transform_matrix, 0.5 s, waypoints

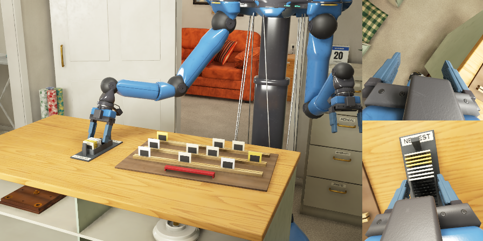R 575 -614 50, 43 -5 -90, -12 -99 0, 62. L 411 343 147, 45 17 -88, 36 -93 0, 94. Base. Camera 1998 205 629, -91 -29 -30, -31 95 1
right matrix: 0.895 -0.121 0.430 0.575 -0.109 -0.993 -0.052 -0.614 0.433 0.000 -0.901 0.050; gripper: 0.062
left matrix: 0.821 0.357 0.445 0.411 0.315 -0.934 0.170 0.343 0.476 0.001 -0.879 0.147; gripper: 0.094
base: 0.000 0.000 0.000

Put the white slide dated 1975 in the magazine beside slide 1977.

right matrix: 0.895 -0.121 0.430 0.576 -0.109 -0.993 -0.052 -0.603 0.433 -0.001 -0.901 0.080
left matrix: 0.823 0.358 0.442 0.410 0.315 -0.934 0.170 0.343 0.474 -0.001 -0.881 0.146
base: 0.000 0.000 0.001
